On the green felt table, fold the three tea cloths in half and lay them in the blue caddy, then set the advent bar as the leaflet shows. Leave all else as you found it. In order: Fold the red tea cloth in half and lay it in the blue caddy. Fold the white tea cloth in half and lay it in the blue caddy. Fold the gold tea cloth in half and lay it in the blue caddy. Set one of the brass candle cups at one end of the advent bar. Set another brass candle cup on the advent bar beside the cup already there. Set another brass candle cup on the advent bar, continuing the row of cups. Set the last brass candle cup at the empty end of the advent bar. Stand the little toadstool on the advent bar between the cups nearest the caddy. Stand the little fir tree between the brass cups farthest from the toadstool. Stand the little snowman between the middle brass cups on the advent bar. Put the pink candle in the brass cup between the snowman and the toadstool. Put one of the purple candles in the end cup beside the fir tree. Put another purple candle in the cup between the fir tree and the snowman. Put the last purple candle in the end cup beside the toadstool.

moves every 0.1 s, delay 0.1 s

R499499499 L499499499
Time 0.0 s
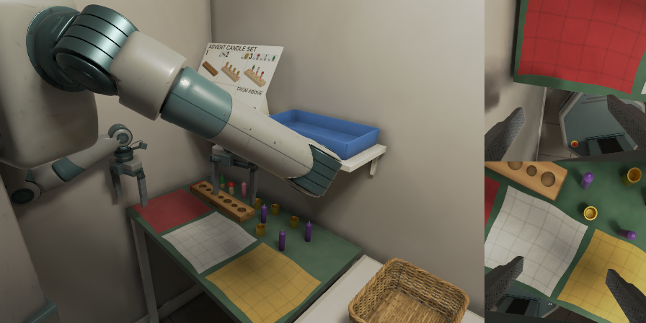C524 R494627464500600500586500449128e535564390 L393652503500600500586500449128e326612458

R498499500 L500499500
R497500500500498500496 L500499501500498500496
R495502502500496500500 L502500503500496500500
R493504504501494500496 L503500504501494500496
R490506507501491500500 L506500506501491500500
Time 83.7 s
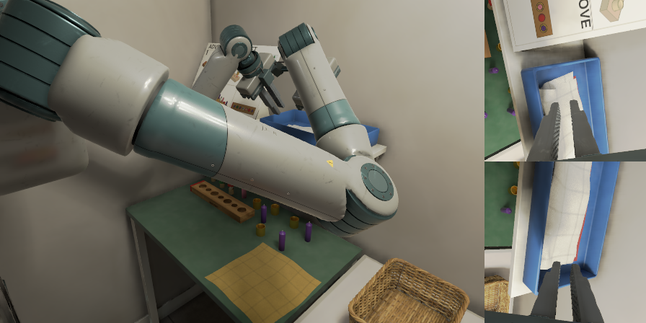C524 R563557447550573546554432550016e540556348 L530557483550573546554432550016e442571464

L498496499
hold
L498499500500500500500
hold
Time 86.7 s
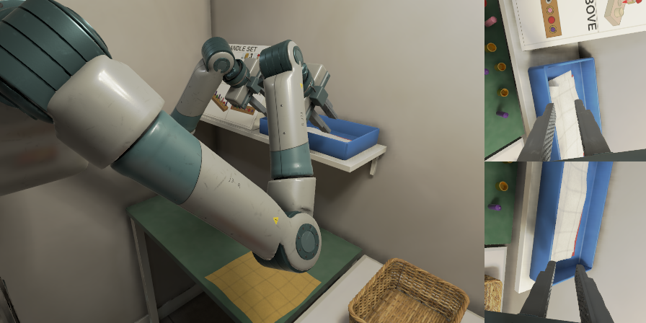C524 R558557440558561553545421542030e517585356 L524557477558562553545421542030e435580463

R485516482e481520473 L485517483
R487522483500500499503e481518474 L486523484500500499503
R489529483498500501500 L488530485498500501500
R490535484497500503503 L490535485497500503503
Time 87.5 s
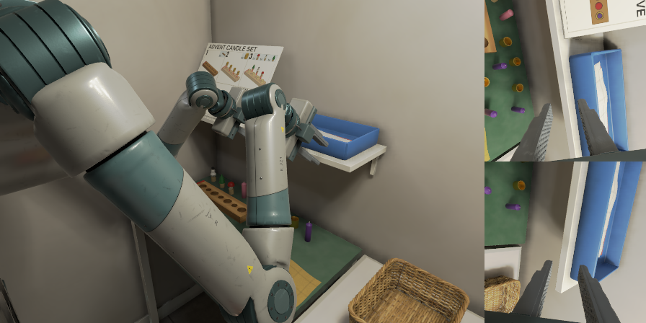C524 R550575429559561554545421541040e504597337 L516575466559561553545421541040e422593457

R492551487493500506500 L493551486493500507500e482515487
R492551487493500507500 L492551486493500507500e483514487
R491549487493500507500 L492549486493500507500e485512487
R491548487493500508500 L491548486493500507500e486511487
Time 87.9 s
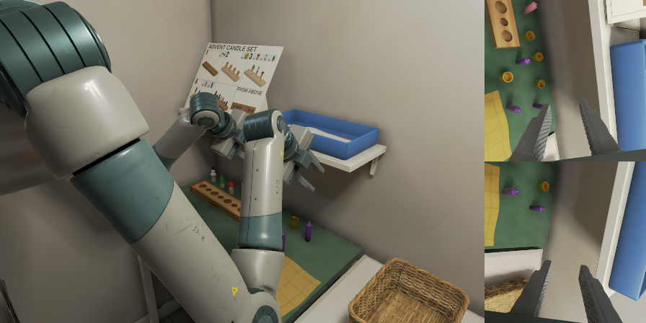C524 R548592425554568549551427546043e497600329 L514592462554569549551427546043e416598453

R489546486492500508500 L490546485492500508500e489509487
R489545485491500509500 L489544484491500509500e491508487
R488544483489500511500 L487544482489500511500e495506486
R487544482488500513500 L486544481487500513500e498504485
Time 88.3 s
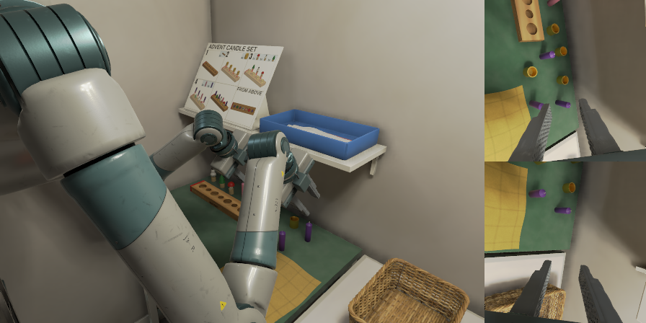C524 R545608421547577543557437552043e493602324 L512608457547577543557437552043e411601449

R487544482486500514500 L485544480486500514500e501503485
R486544481485500515500 L485544481485500515500e503501488
R486543481485500515500 L485543481485500515500e504499495
R486542482485500516500 L486542481485500515500e506497502
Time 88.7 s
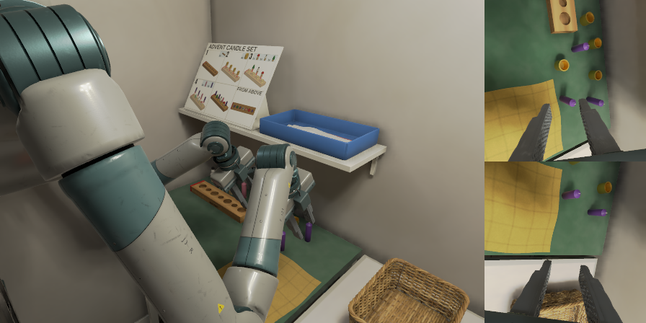C524 R541623415534589531566454560043e493602323 L507623451533589531566455560043e411603444

R486542483486500515500 L486542482486500514500e506496503
R487542485487500514500 L487542485487500514500e506497501
R488542486488500512500 L489542487488500512500e505496507
R489542488489500511500 L491542490489500511500e505496509
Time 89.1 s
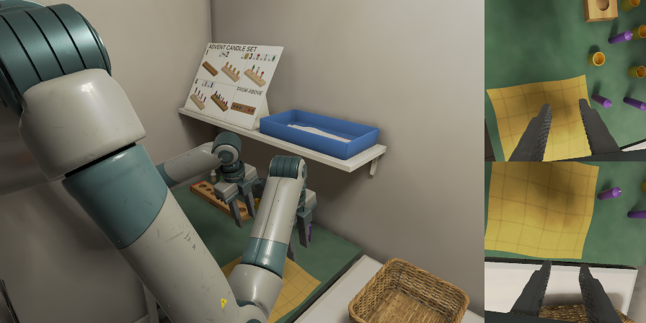C524 R537638409517597516572477566043e493602326 L503638445517597516572477566043e412602444

R491542490491500508500 L493542494491500508500e504496508
R492541493493500507500 L495542496493500506500
R493539495495500505500 L496539498495500505500
R494536496496500504500 L497536498496500504500
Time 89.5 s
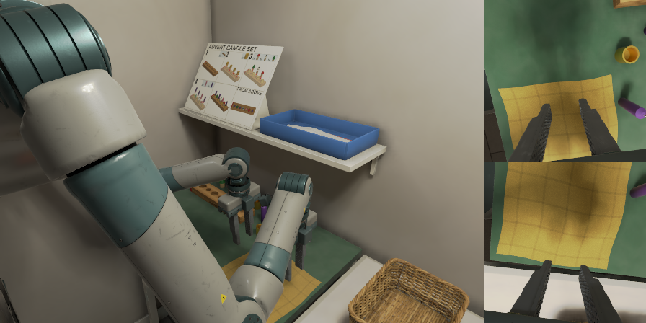C524 R534652406506600505574492567043e492603328 L501652443506600506573492567043e413601446

R495532497 L498532499497500503500
R497529497498500502500 L498529499497500502500
R497525498 L498525499
R498521499499500501500 L498522500
